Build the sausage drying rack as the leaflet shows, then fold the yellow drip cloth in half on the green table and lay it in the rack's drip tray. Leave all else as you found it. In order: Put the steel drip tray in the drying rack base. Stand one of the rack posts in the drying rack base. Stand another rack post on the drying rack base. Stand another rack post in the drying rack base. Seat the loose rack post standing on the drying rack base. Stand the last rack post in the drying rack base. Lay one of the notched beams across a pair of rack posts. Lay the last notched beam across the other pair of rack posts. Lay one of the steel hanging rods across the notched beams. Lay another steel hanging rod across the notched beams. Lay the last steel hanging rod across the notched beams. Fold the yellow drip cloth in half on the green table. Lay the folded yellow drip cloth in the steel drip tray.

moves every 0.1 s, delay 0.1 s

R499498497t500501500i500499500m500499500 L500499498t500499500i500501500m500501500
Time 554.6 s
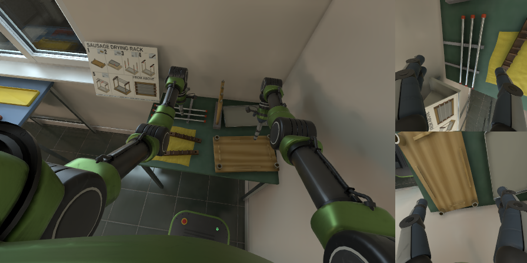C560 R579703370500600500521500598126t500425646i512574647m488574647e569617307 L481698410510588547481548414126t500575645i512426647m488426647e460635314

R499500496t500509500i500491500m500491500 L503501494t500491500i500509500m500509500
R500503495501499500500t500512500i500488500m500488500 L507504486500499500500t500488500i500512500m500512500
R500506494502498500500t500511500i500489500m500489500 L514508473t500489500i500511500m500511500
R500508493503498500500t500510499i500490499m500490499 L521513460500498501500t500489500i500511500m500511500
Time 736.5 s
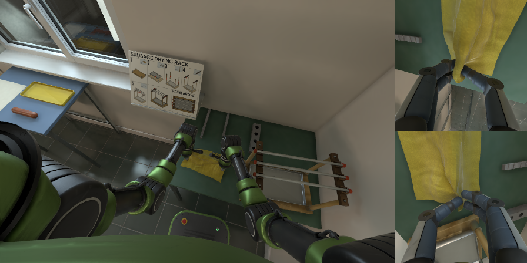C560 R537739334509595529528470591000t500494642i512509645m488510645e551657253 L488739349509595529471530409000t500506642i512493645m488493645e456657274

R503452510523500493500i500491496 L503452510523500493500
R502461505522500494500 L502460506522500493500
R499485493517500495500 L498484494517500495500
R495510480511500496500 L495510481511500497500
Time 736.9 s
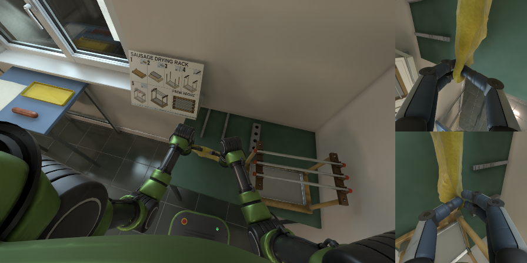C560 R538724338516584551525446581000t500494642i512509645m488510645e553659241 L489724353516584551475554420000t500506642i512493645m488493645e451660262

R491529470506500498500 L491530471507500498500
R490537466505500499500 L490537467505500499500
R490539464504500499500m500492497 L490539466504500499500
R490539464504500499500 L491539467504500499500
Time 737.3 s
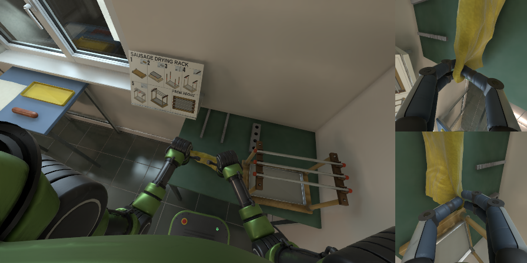C560 R536732330518579558523439576000t500494642i512509645m488510645e555660231 L487732345518579558476561424000t500506642i512493645m488493645e446660251

R490538465504500499500 L491538468504500499500
R490536466503500499500 L491536469504500499500
R491532467503500499500 L491532470503501499500
R491528468503500499500 L491528472503501499500
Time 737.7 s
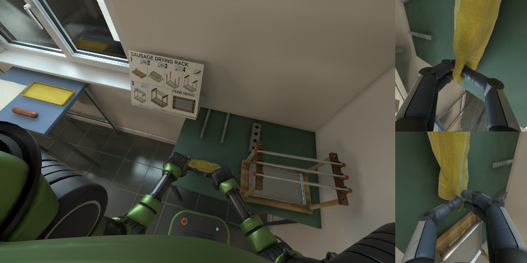C560 R532745319520576561523436573000t500494642i512509645m488510645e558660224 L484745336518576562477564427000t500506642i512493645m488493645e442659243

R492523471 L493522476
R493518475502499500500t500508497i500491497 L494517479502500499500t500492497m500508497
R495510484t500503499i500496498m500497498 L496510486t500497499i500503498m500503498
Rt500492502i500505500m500504500 Lt500508501i500494500m500494500
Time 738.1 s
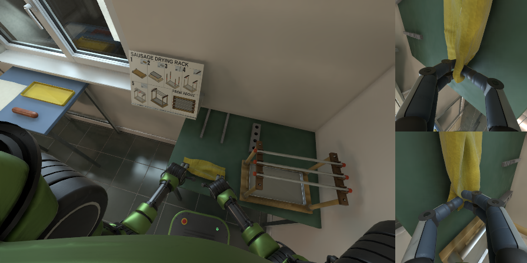C560 R530752310520574564522433571000t500494642i512509646m488510645e560660221 L482752328520575564477567429000t500506642i512493645m488493645e439659238

Rt500485503i500511501m500509501 Lt500515503i500488501m500488501
R500500499t500484503i500512501m500510502 L500500499t500516503i500487501m500487501
Rt500490501i500508501 Lt500510502m500491501
Li500496501m500496501
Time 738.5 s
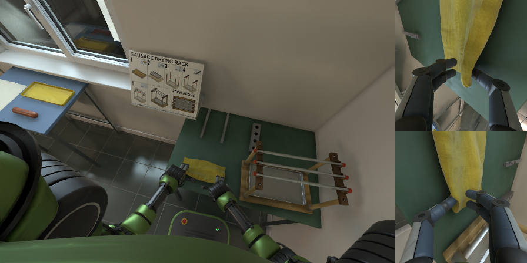C560 R529753309520574564522433571020t500481645i512518646m488518646e561659220 L481753327520574564477567429020t500519645i512482646m488482646e439658237

hold
R500499498t500499501 L500499497
R498499493497500501500t500499501 L497499487497500501500
R497497488493500502500 L493497477493500502500
R496494486487501504500 L493494476487500504500
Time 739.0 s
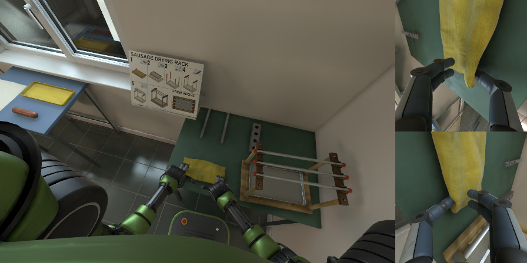C560 R529753308519575563522434572024t500479645i512520646m488520647e561659220 L481753326520575563477566429025t500521645i512480647m488480647e438658237

R497490489482501505500 L494490483482500506500
R498486496478500507500 L499486494478500507500
R500485502477500507500 L501485502477500507500
R501486506480500506500 L502486505480500506500
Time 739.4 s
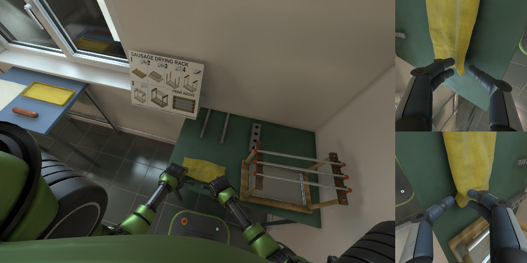C560 R528751305516585549525448582024t500479646i512520646m488520647e560660221 L479751320515585550474552419025t500521645i512480647m488480647e439658238

R502489506485500505500 L501489505484500504500
R501492503490500503500 L501492503490500503500
R501495500 L500495500494500502500
L500497499
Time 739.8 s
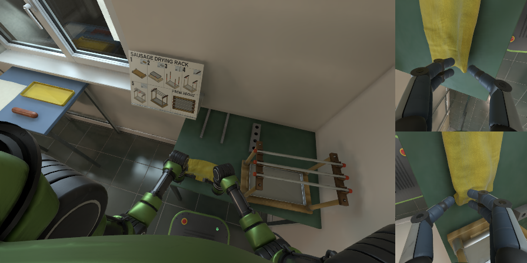C560 R528747305510594532528467590024t500479646i512520646m488520647e556660226 L479747320510594532471533410025t500521645i512480647m488480647e443660245

R500499499499500500500
hold
hold
hold
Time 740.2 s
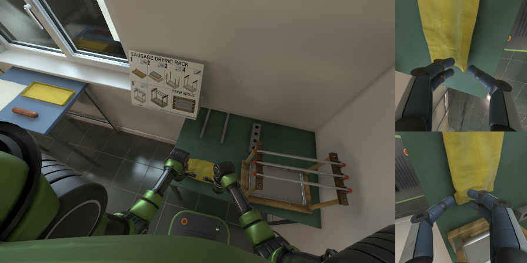C560 R528746306509595530528469591024t500479646i512520646m488520647e556660228 L479746321509595530471531409025t500521645i512480647m488480647e444660247

hold
hold
hold
R500504500497500501500t500498500i500502500m500502500 L501504500497499501500t500502500i500498500m500498500
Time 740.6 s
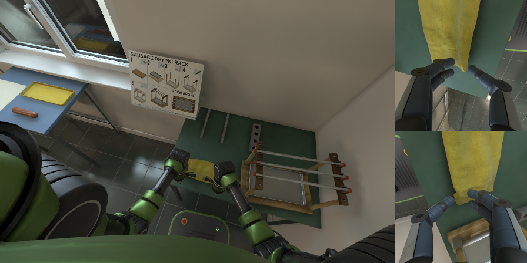C560 R528747306509595530528469591024t500479646i512520646m488520647e556660228 L479747321509595530471531409025t500521645i512480647m488480647e444660247

R500509503494499502500 L501509502494499502500
R500515506490499503500 L502515503490499503500
R500519507488499503500 L502519504488499503500
R500520505489499503500 L502520503489499503500
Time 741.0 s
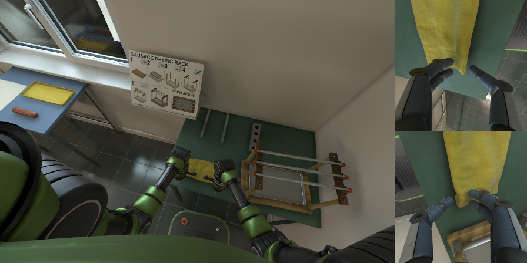C560 R528750307507597523528476593028t500477646i512521646m488522647e554660233 L480750322507597523471524407028t500523645i512478647m488478647e446660251

R500518502492499502500t500501500m500499500 L501518502491499502500i500501500m500501500
R500511501495500502500t500505498i500497499m500496499 L500511500t500496499i500504499m500504499
R500506500498500501500t500504500i500497500m500496500 L500505500t500497500i500504500m500504500
R501502502t500503499m500498499 L501502501t500498499i500502499m500503499
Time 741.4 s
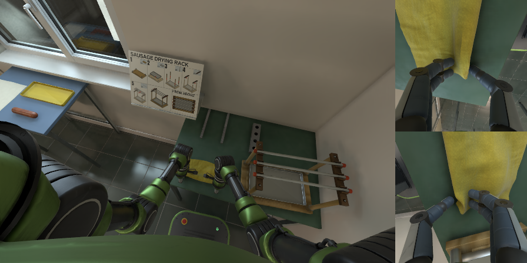C560 R528755307504599514528486595024t500479645i512521646m488520646e552659241 L480755321504599514472514405025t500522645i512480647m488480647e450660259

R501501502t500506498i500495499m500495498 L501501502t500494498i500505498m500505498
R502501503t500511496i500492497m500491497 L502501504t500489496i500509497m500509497
R502501504m500492498 L502501504t500486496i500511497m500510497
R501500504t500509497i500493498m500493498 L501500504
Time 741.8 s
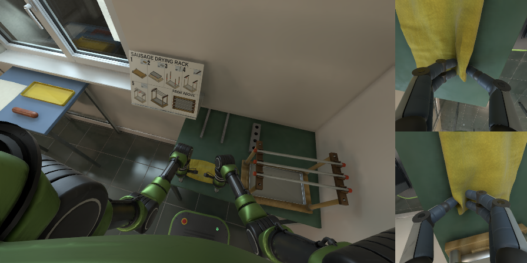C560 R529756309504599514528486595010t500487642i512514645m488514644e552659243 L480756323504599513472514405011t500514642i512486645m488486645e451660262

R501500502t500507498i500494499m500494499 L501500502t500493498i500506498m500506498
R500500502i500494499m500495499 Lt500495499i500505499m500505499
R501500501t500505499i500495499m500495499 L501500501i500505499m500505499
Rt500505499i500495499m500495499 Lt500495499
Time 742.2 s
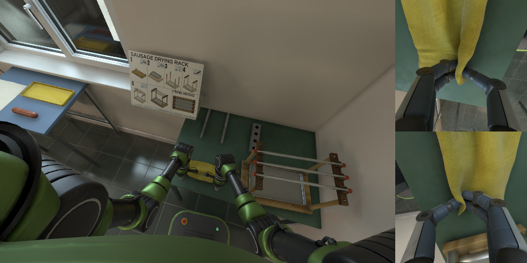C560 R529756309504599514528486595000t500493641i512509644m488509644e551659244 L480756324504599514472514405000t500508641i512492644m488491644e451660262

Rt500506498m500494498 Lt500494498i500506498m500506498
Ri500494499
Rt500507498i500494498m500493498 Li500506498
Lm500506498
R500500499i500494498
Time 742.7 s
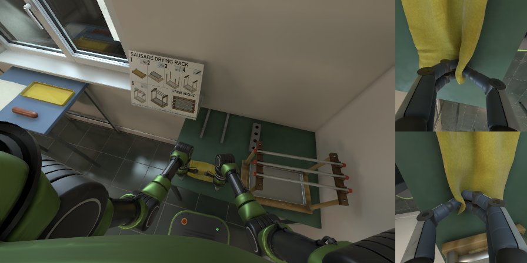C560 R529756310504599514528486595000t500493642i512508644m488509645e551659244 L481756324504599514472514405000t500508642i512492644m488492644e452660263

Rt500508497i500493498m500492497 L500499500t500493497i500506498
R500499499 L500498499m500507498
R499495496502500499500 L499495496502500500500
R498491492504500499500m500491497 L498491491504500499500i500506498
R497486487506500498500t500509496 L496486486506500499500
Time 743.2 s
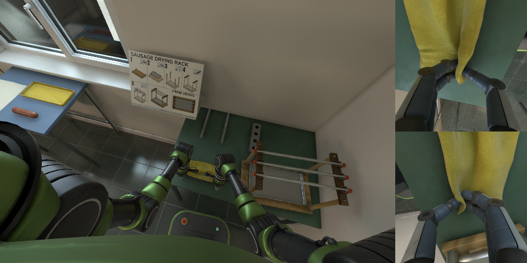C560 R529755309504599514528485595000t500493643i512508645m488509645e551659244 L481755324504599514472515405000t500508642i512493644m488492645e451660262

R496483484508500498500i500492497 L495483483508500498500
R495482482509500498500 L495482482509500498500i500507497
R495482483509500498500 L495482483509500497500
R496484485508500498500 L496484486508500498500
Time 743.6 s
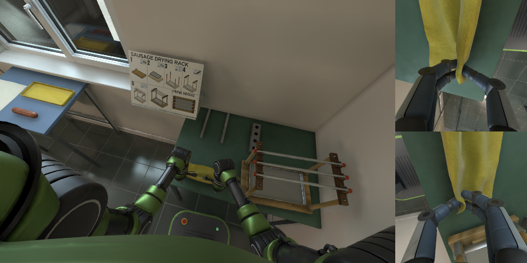C560 R528750305507597523527476593000t500493643i512508645m488508645e554660234 L479750319506597523472524407000t500507642i512493645m488493645e447660252

R497487489506500498500m500491496 L497487489506500498500
R498492492504500499500 L498491492504500499500
R499495495 L499495495
hold
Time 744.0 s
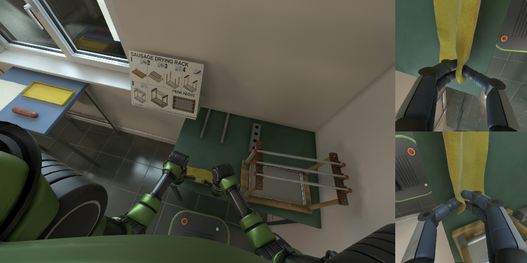C560 R527746302508595529527470591000t500493643i512508645m488508645e557660226 L478746316508595529473530409000t500507642i512493644m488493645e442659244

hold
hold
R500493500504500499500 L500493500504500499500
R501486501508500497500 L501485501508500498500
R501475504514500496500 L500474502514500496500
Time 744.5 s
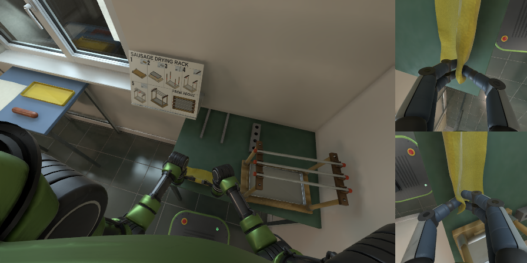C560 R526745301509595530527469591000t500493643i512508645m488508645e557660225 L478745316508595530473531409000t500507642i512493644m488493645e442659242

R500467506519499495500 L499466503519499495500
R499463509522497495500 L497462504522497495500
R497462511524495495500 L496460503524496495500
R496463514524493496500 L494461502524494495500
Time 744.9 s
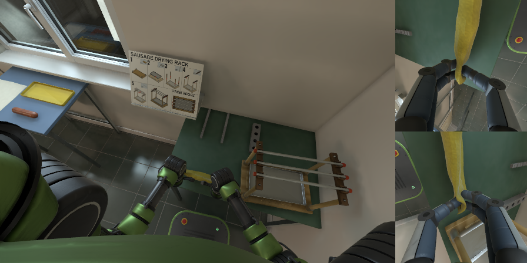C560 R527736304513587547524452584000t500493643i512508645m488508645e561659218 L478736318512588547476548416000t500507642i512493644m488493645e436657233

R494464516523492496500 L491463502524492496500
R492466518523491496500 L489466501523490496500
R490468519522490496500 L487468500522489496500
R489470520522488497500 L486470499522489497500t500493497
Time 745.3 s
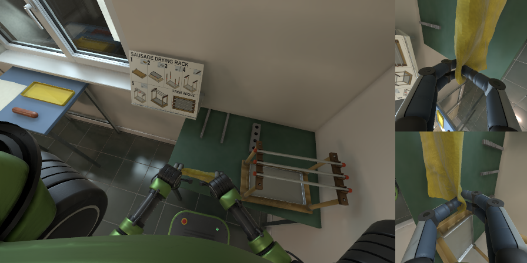C560 R525724310512572569514430570000t500493643i512508645m488508645e567658212 L476723319512572569485570430000t500507642i512493644m488493645e428652222

R489471519521488497500 L487472499521489497500
R491475516518489498500 L489477499518490498500
R492480513514492498500 L492482499514492498500
R495488508509495499500 L495489499509495498500m500507497
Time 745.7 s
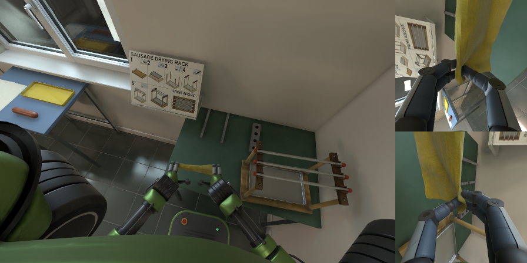C560 R522714317505553584504415553000t500494643i512508645m488508645e570657210 L471714320504553584495584447000t500507642i512493644m488492645e418647217

R498494504
hold
hold
hold
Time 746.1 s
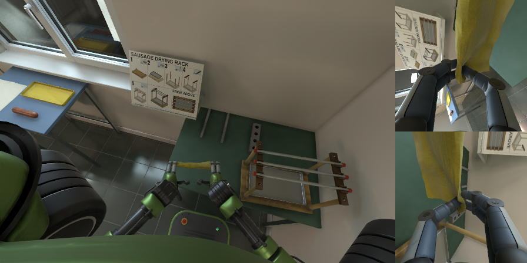C560 R520711319501547588501411547000t500494643i512508645m488508645e571656209 L470711320501547588499588453000t500507642i512493644m488493645e414646216

hold
hold
L500500500
R500501500 L500501500
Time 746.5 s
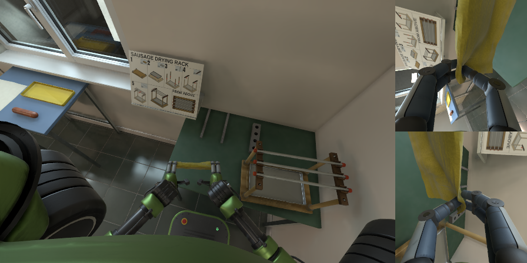C560 R520711319501546589501411546000t500494643i512508645m488508645e571656210 L470711320501547588499588453000t500507642i512493644m488493645e414646216

hold
hold
hold
hold
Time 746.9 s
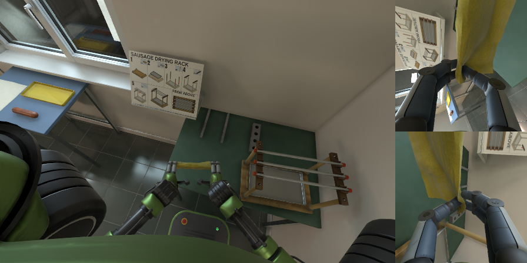C560 R520711319501546589501411546000t500494643i512508645m488508645e571657210 L470711320501547588499588453000t500507642i512493644m488493645e414646216

B499500499
B492496491
B479491477
B465485460
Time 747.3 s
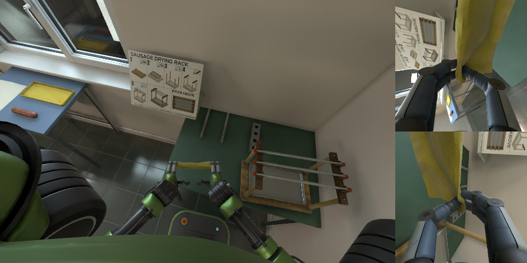C560 R520711318501547588501412547000t500494643i512508645m488508645e571656209 L470711319501547588499588453000t500507642i512493644m488493645e415646215

B453482447
L503496492501500501500 B445478439
B441477435
L500499499 B442477436
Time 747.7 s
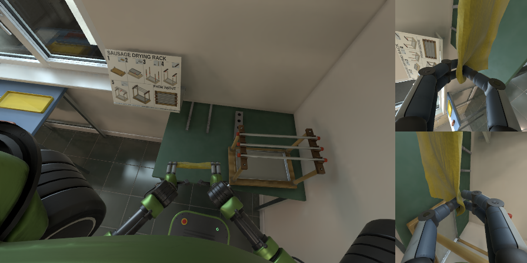C560 R520711317501547588501412547000t500494643i512508645m488508645e571656207 L470711318501547588499588453000t500507642i512493644m488493645e413645215

R499500503 B447480441
B457483450
B469488463
B483493479
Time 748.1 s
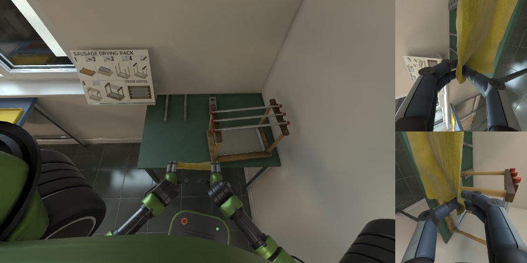C560 R520711320501546589501411546000t500494643i512508645m488508645e570657212 L469711321501546589498589454000t500507642i512493644m488493645e413646219

hold
hold
hold
hold
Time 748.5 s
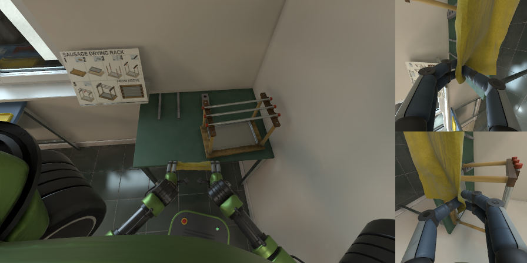C560 R520711320501546589501411546000t500494643i512508645m488508645e570657211 L470711321501547589499589454000t500507642i512493644m488493645e415646218

hold
hold
hold
hold
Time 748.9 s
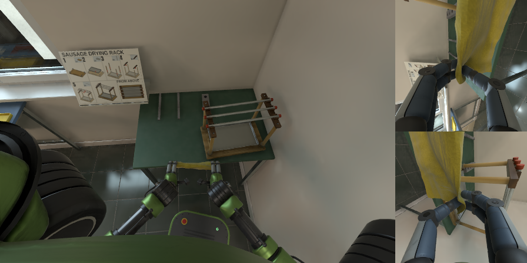C560 R520711319501547589501411547000t500494643i512508645m488508645e571657209 L470711320501547588499588453000t500507642i512493644m488493645e414646217

hold
hold
hold
hold
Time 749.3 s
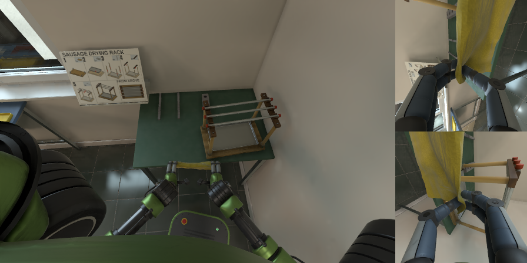C560 R520711319501547589501411547000t500494643i512508645m488508645e571657209 L470711320501547588499588453000t500507642i512493644m488493645e414646217

R510499502501499500500 L510499501501499500500
R521500507 L521499504
R537500513501497500500 L537500509502498500500
R547500518502497500500 L548500512502497500500
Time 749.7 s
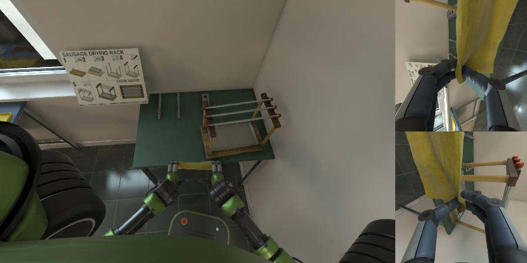C560 R523711320501546589500411546000t500494643i512508645m488508645e571656208 L472711320501546589499589454000t500507642i512493644m488493645e414647220

R555500521502496500500 L555500514502496500500
R557500521503496500500 L558500514502496500500
R558500521503496500500 L559500514502496500500
R558500520503496500500 L559500513502496500500
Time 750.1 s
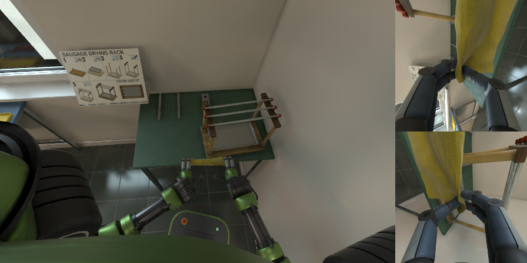C560 R539711326497545589499411545000t500494643i512508645m488508645e563655202 L488711324497544590501590456000t500507642i512493644m488493645e419654235

R558500521503496500500 L559499513502496500500
R558500521503496500500 L558499513502496500500
R558499521503497500500 L558500514502496500500
R558500521502497499500 L558500514502496500500
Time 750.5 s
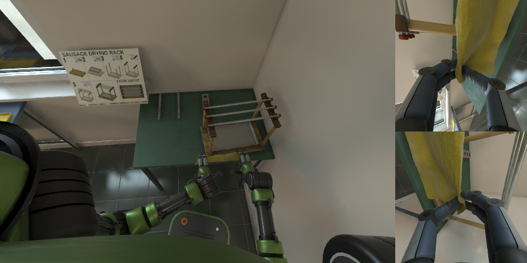C560 R557711333492542591497409541000t500494643i512508645m488508645e553657205 L507711329493541591502591459000t500507642i512493644m488493645e435659247

R557499521502496499500 L558500515502496500500
R556500523503496499500 L557500516502496500500
R549500531504497500500 L550500524504496500500
R539501540506497501500 L539501534505497500500
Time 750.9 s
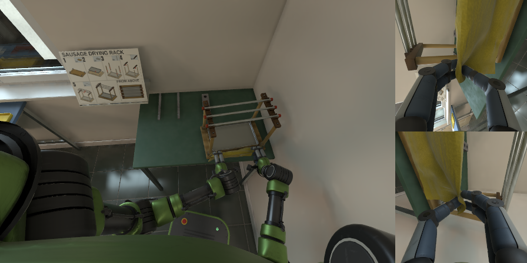C560 R576711340488539591495408539000t500494643i512508645m488508645e550659217 L526711333488539591504592461000t500507642i512493644m488493645e453660256

R522501549507498501500 L522502545507498501500
R507502554508499501500 L506502553507499501500
R495502556508500501500 L495503556508500501500
R490502556507501501500 L490503556507501501500
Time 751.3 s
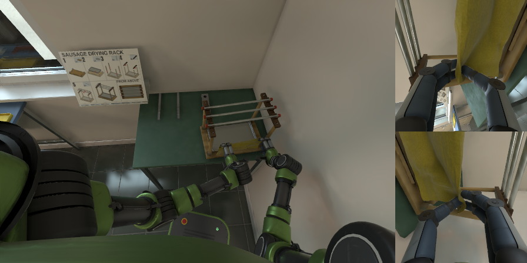C560 R586712354485532593495405532000t500494642i512508645m488508645e555660232 L536712346485532593504595468000t500507642i512493644m488493645e467657263

R488502555506500501500 L488503555507501501500
R489503555506500500500 L489503555506501501500
R490504554505500500500 L490504554505500500500
R490505553504500500500 L490505553504500500500
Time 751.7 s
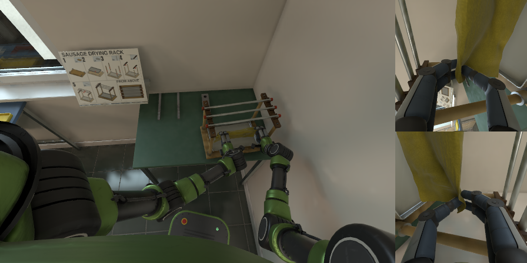C560 R583713373485525596496403524000t500494642i512508645m488508645e561659246 L533713365485525596503597475000t500507642i512493645m488493645e473655270

R491506551503500501500 L490506551504500500500
R491508547503500501500 L490508547
R492512538 L492513538
R494517526500500500500 L494518526500500500500
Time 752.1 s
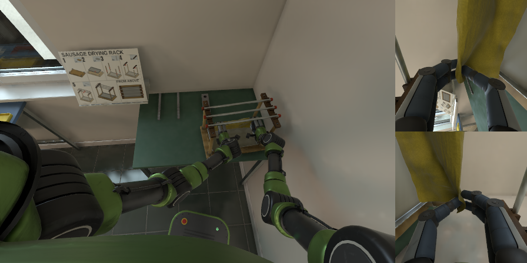C560 R580715390485520597497402520000t500494642i512508645m488508645e565653263 L530715382485520597503598480000t500507642i512493645m488493645e479650280

R496522512496500499500 L496522512497500500500
R498524500493500498500 L499524500494500499500
R500524490490500498500 L500525490490500498500
R502523483487500498500 L501524483487500497500
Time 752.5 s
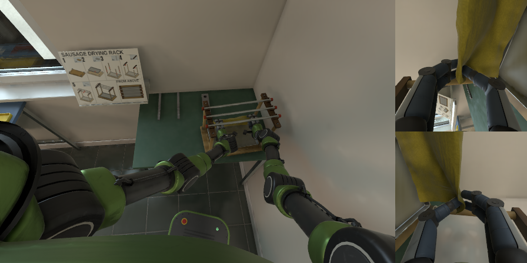C560 R579722396485522596496402522000t500494642i512508645m488508645e567647274 L529722388485522596503598478000t500507642i512493645m488493645e485644289

R503521478484500497500 L502522478484500497500
R503520475482500497500 L503520475482500497500
R503519473482500497500 L503518473481500497500
R504517473482500497500 L503517472481500497500
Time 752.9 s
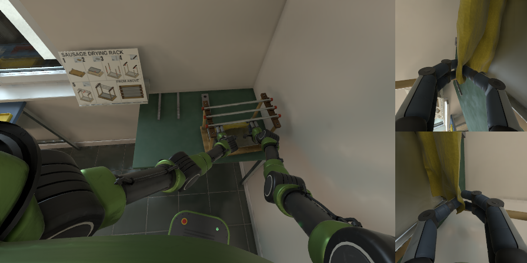C560 R580730390485538591494407537000t500494642i512508645m488508645e567648274 L530730383485537592506593463000t500507642i512493644m488493645e485644289

R504517472481500496500 L504516472482500497500
R504516472481500496500 L504516472482500497500
R504515473482501496500 L503516473482501497500
R504514474483501497500 L503514475482500497500
